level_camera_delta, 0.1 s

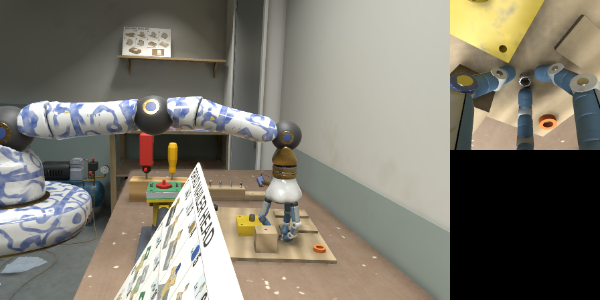R 158 373 882, 2 100 1, 100 -2 7, 26, tips 0 -21 147, 18 10 147, -18 11 147. Base. Camera 400, 1 18 98, 100 -3 0

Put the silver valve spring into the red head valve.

R500501499500500500497t500503500i498499500m503498500 B500500500
